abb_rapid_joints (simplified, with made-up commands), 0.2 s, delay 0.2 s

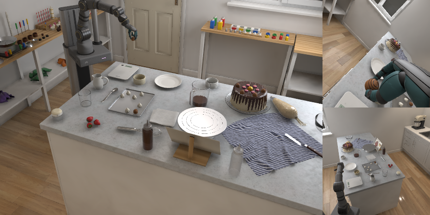R joints -17 9 10 88 2 46 -6, 488 241 248, 0 0 -100, 85 53 0, 13, tips 13 21 104, 13 56 106, 5 37 55. Torso joints 576. Base. Camera 2487 -791 1162, -69 45 -57, 54 84 1
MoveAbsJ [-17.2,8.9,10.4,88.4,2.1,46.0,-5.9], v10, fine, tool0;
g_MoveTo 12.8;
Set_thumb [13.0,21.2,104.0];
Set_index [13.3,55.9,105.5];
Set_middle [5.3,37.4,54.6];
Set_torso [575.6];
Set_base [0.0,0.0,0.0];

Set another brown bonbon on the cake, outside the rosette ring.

g_MoveTo 0.0;
Set_thumb [13.7,27.8,102.5];
Set_index [13.9,49.5,104.1];
Set_middle [5.3,36.9,54.8];
Set_base [-29.8,106.5,-6.3];
